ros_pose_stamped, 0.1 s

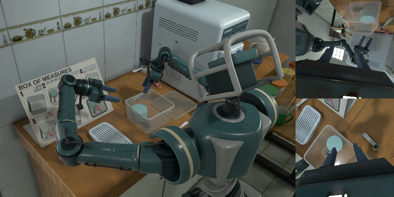R 568 -70 161, 20 36 -91, 85 -53 -2, 52. L 477 163 258, -29 -87 -40, 95 -31 -1, 63. Base. Camera -353 658 956, 62 -51 -59, -59 -80 6
right_pose: {position: {x: 0.5682, y: -0.0704, z: 0.1608}, orientation: {x: -0.856, y: -0.473, z: -0.176, w: 0.110}}
right_gripper: {position: 0.0524}
left_pose: {position: {x: 0.4768, y: 0.1626, z: 0.2577}, orientation: {x: 0.677, y: 0.493, z: -0.443, w: 0.319}}
left_gripper: {position: 0.0629}
base: {forward: 0.0000, left: 0.0000, turn_left: 0.000}

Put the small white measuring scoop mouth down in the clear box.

right_pose: {position: {x: 0.5820, y: -0.0871, z: 0.1618}, orientation: {x: -0.846, y: -0.492, z: -0.174, w: 0.114}}
right_gripper: {position: 0.0364}
left_pose: {position: {x: 0.4796, y: 0.1441, z: 0.2524}, orientation: {x: 0.677, y: 0.481, z: -0.407, w: 0.381}}
left_gripper: {position: 0.0509}
base: {forward: 0.0000, left: -0.0001, turn_left: 0.000}
